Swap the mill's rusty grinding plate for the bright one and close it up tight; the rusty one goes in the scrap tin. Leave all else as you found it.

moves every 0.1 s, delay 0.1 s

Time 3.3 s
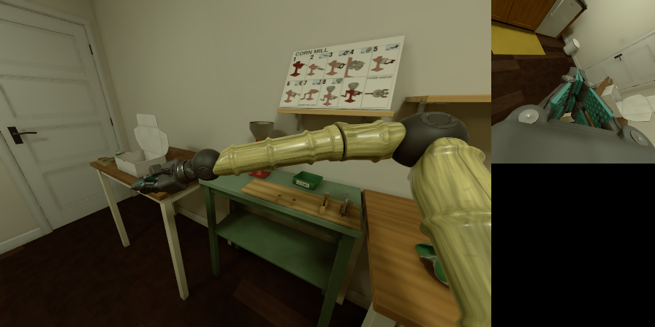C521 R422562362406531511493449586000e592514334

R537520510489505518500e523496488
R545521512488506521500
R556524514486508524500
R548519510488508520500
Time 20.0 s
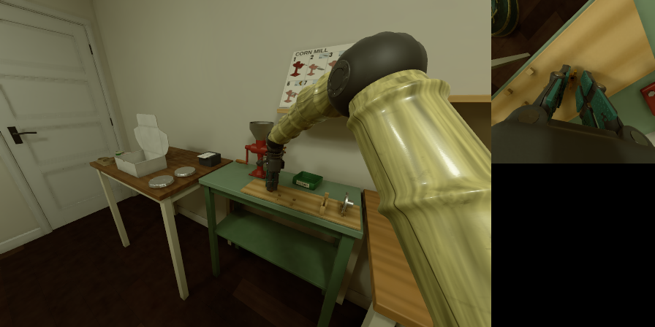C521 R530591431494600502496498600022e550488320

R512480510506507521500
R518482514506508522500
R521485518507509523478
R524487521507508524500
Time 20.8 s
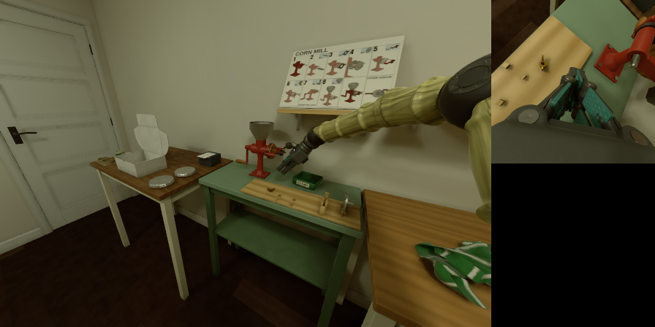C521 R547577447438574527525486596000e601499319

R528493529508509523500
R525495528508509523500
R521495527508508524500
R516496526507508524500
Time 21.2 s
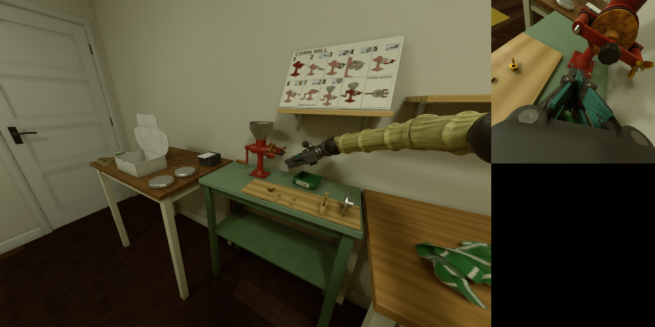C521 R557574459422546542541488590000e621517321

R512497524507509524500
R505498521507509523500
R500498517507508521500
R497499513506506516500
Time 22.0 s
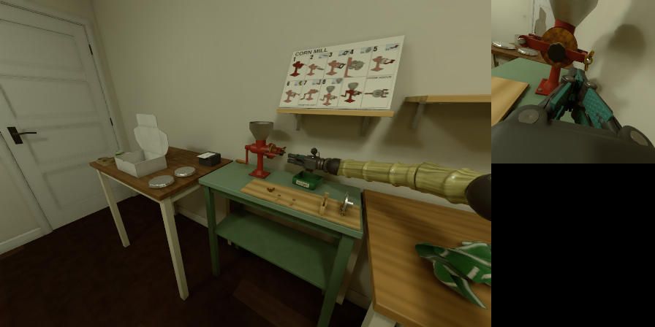C521 R560573472419501559559500581000e635544325

hold
hold
hold
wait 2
R492499504
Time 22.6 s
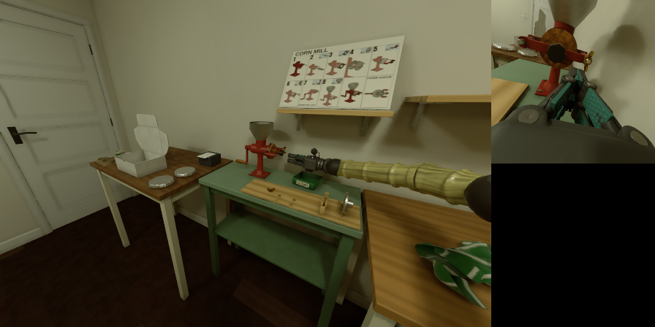C521 R560573472419500559559501581000e635544325

R485499508e493505507
R483500509e492506509
R487499507e492503508
R492499504e494500505
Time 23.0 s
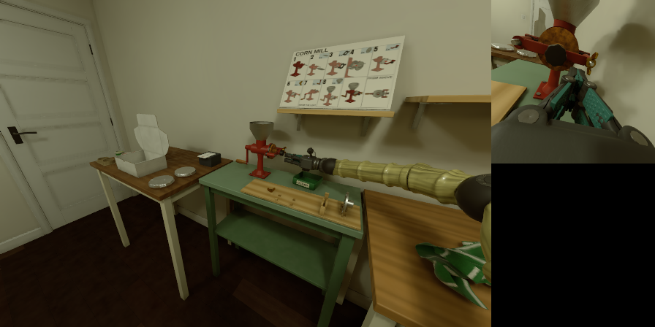C521 R555573476419500559559501581000e631546328

R496500503
R502501507
R508502513
R512501520
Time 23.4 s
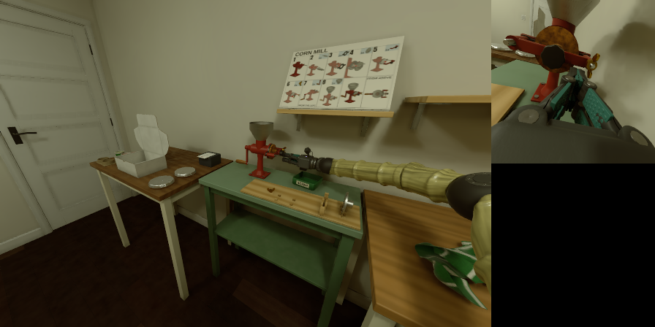C521 R554573478419500559559501581000e628547331

R514497524
R511491520500501500500
R505483509
R502474502
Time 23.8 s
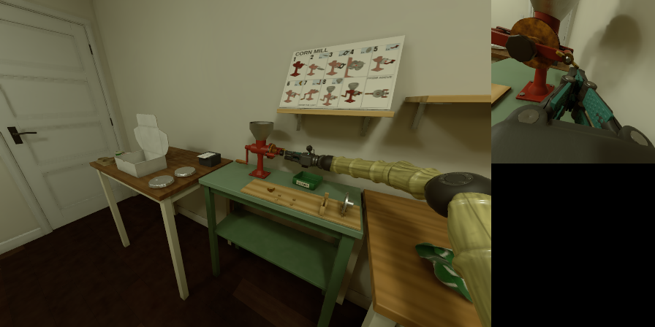C521 R559571486419500559559501581000e622548335

R500470500
R499468499
R498471498
R495481493
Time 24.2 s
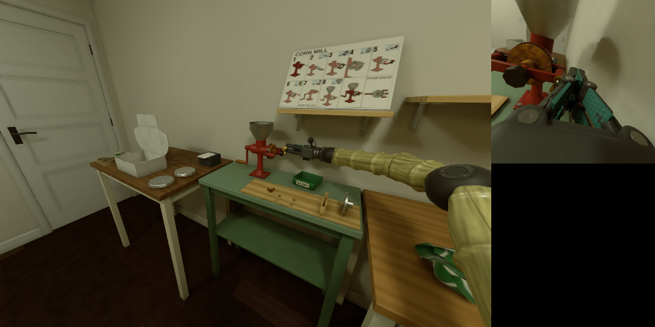C521 R559559487419500559559500581000e620541334

R491492486
R487498478
R484501474
R487507480
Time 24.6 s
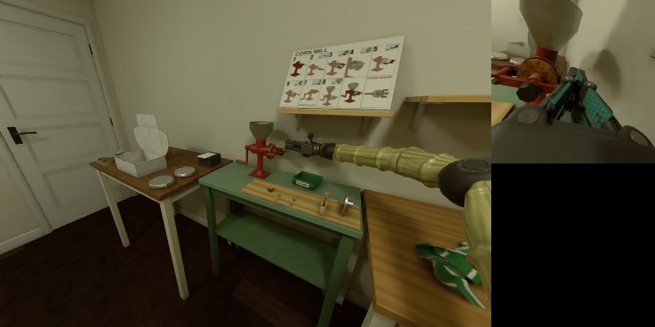C521 R555556480420500560560500580000e627537328

R494516491
R499525498
R499529500
R500531500
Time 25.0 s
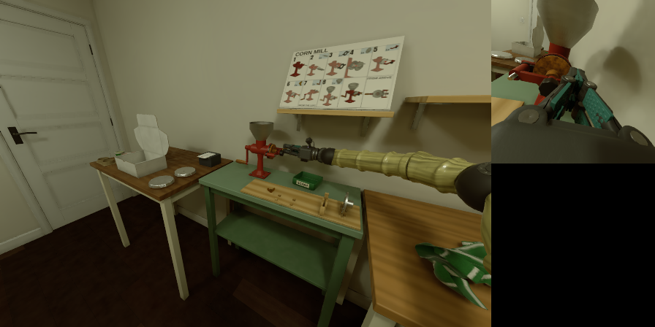C521 R553563476420500559559500580000e630541328

R501529502
R505520507
R508508513
R512501520
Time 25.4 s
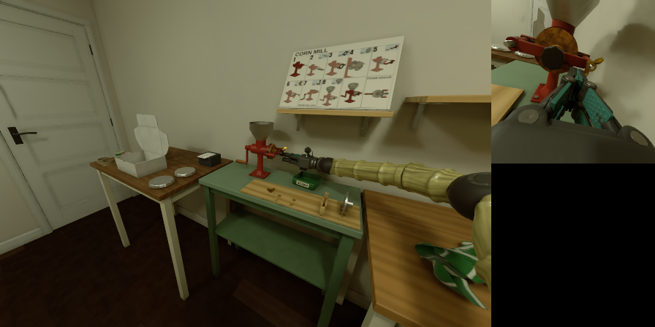C521 R554573478419500559559500581000e629547331

R514497524
R511491519
R504483508
R501474502
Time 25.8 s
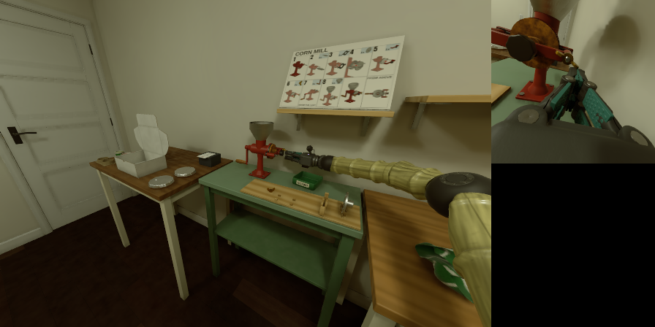C521 R559571486419500559559501581000e622547335

R500470500
R499468499
R498471498
R495481493
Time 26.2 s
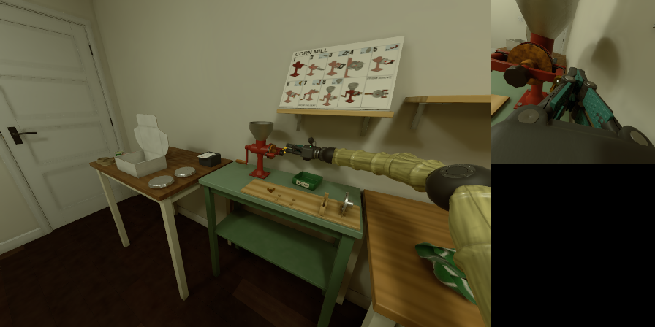C521 R559559487419500559559500581000e621541334

R491492486
R487498479
R484501475
R487508480
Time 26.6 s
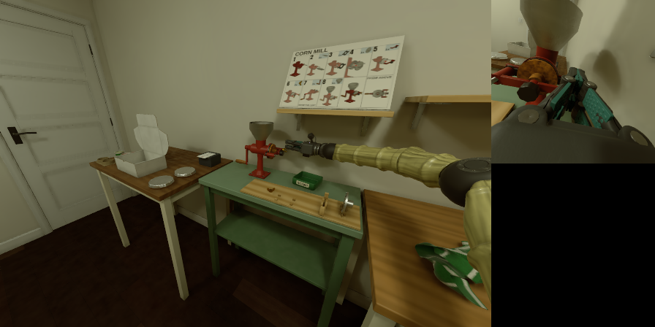C521 R556556480420500560560500580000e627537328

R494516491
R499525498
R500529499
R500531500
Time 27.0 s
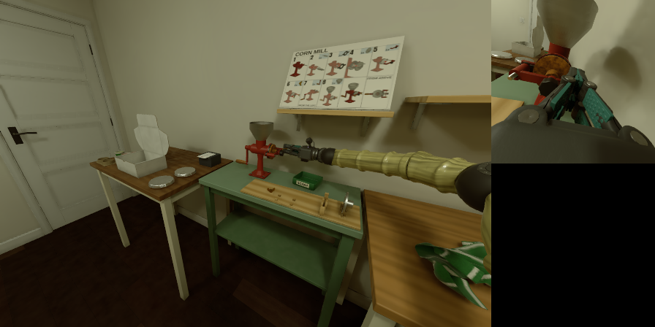C521 R553563476420500559559500580000e630541328

R501529502
R504519507
R508507513
R512501520
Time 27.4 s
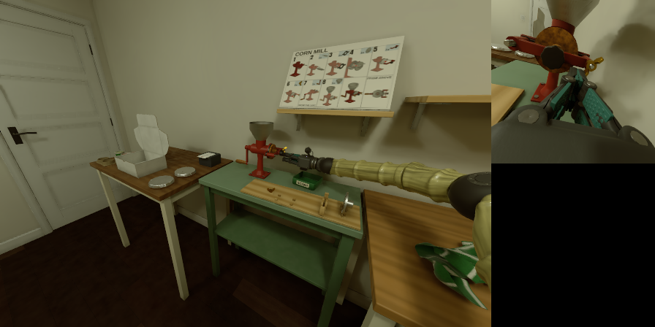C521 R555573478419500559559501581000e629547331

R515497524
R511491519
R504483509
R501475502
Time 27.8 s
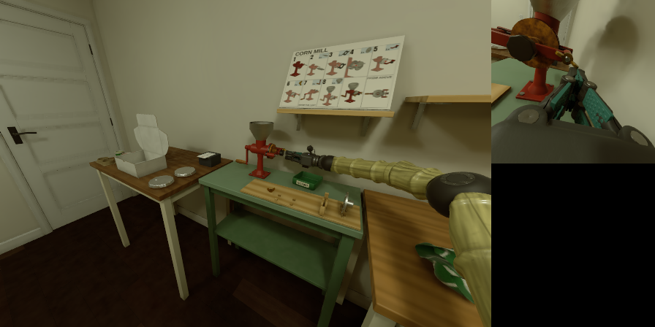C521 R559571486419500559559501581000e622547335

R500470500
R499468499
R498471497
R495481493
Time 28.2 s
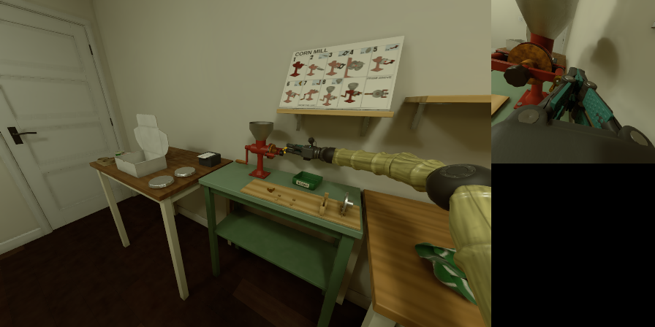C521 R560559487419500559559500581000e621540334

R491492486
R487498479
R484501475
R487508481
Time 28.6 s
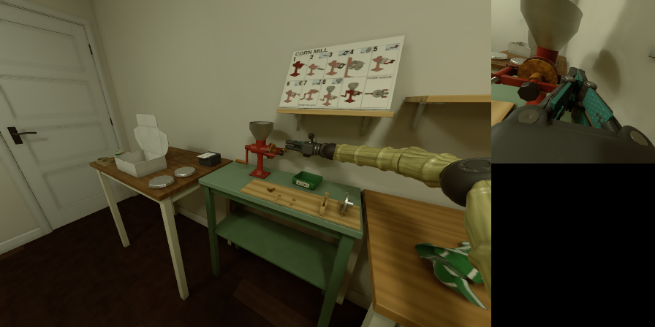C521 R556556480420500560560500580000e627537328

R494516491
R499525498
R500527498
R505517497
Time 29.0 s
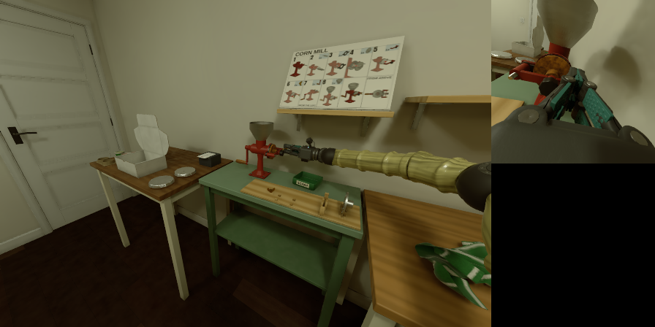C521 R554563476420500559559500580000e630541327

R510504496498499501500
R512496502487497509500
R511495511475495517526
R506497514470495520500
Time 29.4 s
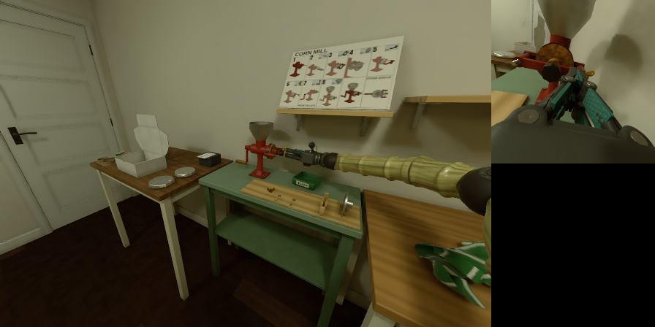C521 R558565476418500557556517581000e627540329

R501497511471495520500
R495498508482497513500
R492500507494499504474
R494499503
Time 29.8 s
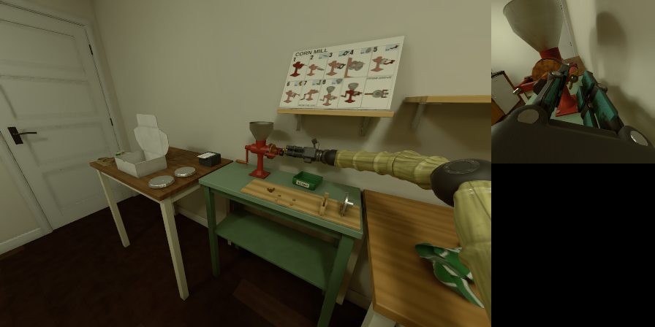C521 R558564481414500551543555572026e620540334

hold
R499499500
hold
hold
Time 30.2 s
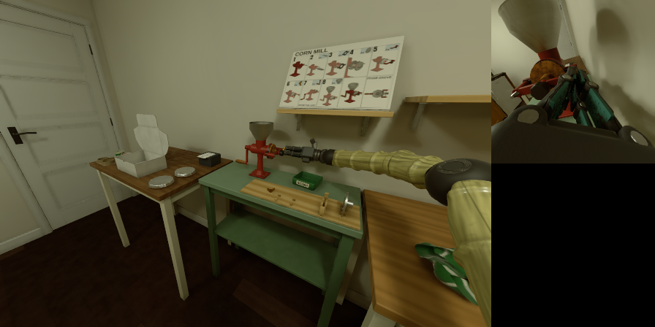C521 R557564482414500552543555572003e619540335

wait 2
R499499499519500488500
R500499499539500476500
R500499499546500471500
R500499499547500471500e511515498
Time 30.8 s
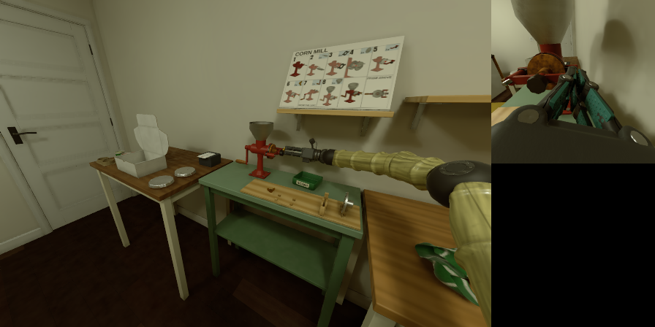C521 R557564482414500552551514585003e622543334

R501499498546500471500
R502499498546500471500
R505499496532500480500
R507500495514500491500
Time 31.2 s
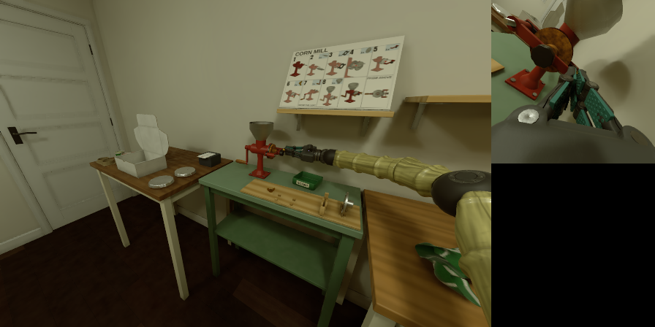C521 R558564481415500552541439568003e626548333

R511500490501500495500
R515501486495500493500
R513501481491500488500
R509504478487501482500
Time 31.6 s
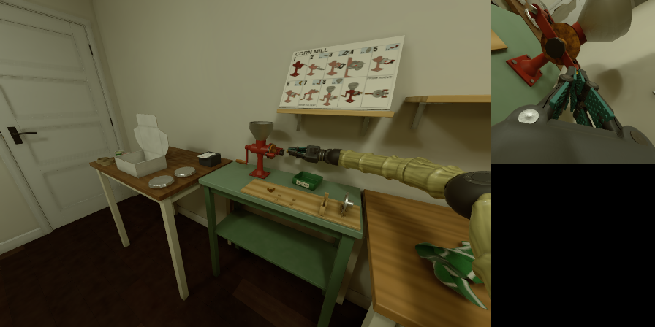C521 R564565476415509552534434567003e630540327

R502505474485501479500
R497507469484501477500
R491510467483502476500
R487512465483502476500
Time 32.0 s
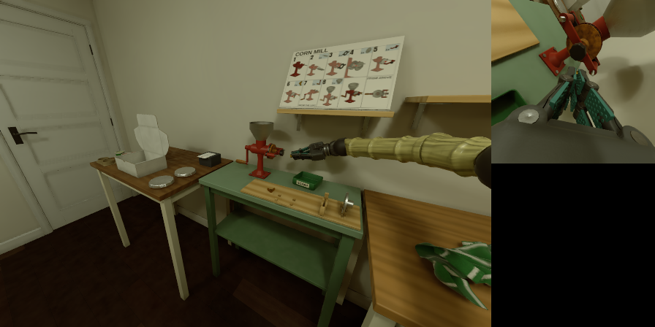C521 R565568464424544548516442579003e622515319

R483513463483501476500
R482515463483501477500
R481518465483502477500
R479520466483502476500
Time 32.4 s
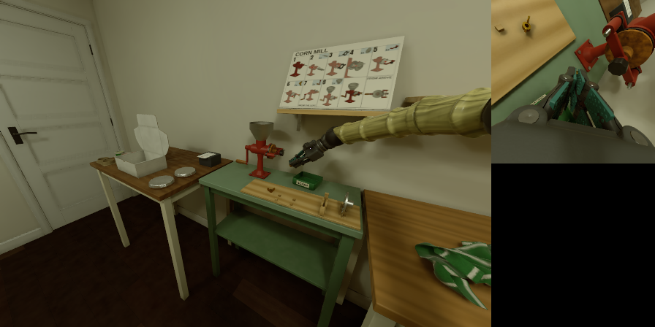C521 R559574448446577535502459591003e598492314

R480521470483501476500
R482522474483501477500
R486524479484501478500
R489525484485501479500e437506516
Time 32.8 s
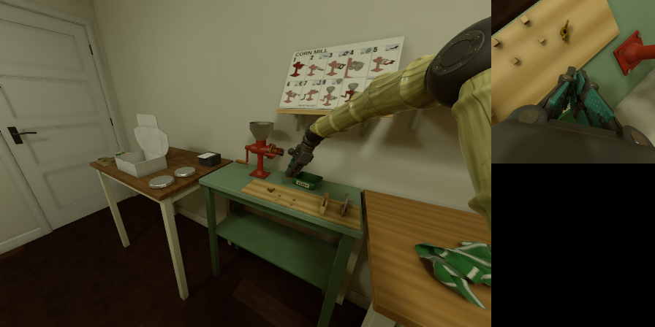C521 R552583436477596516494483598003e567484315

R492525490488501483500e451512517
R495525495491501488500e466513515
R497520497495500493500
R498513499
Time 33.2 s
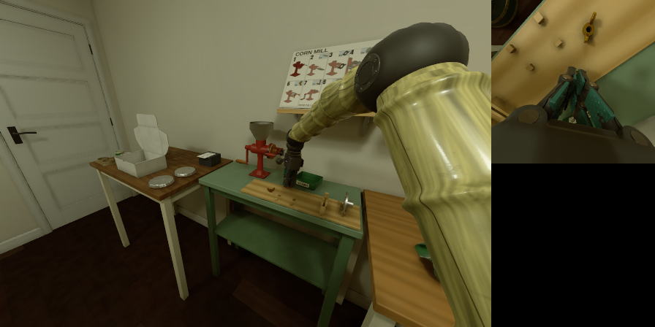C521 R550594431499600500493500600003e552489321

R499507499500500500500
R499505500500500500516
hold
hold
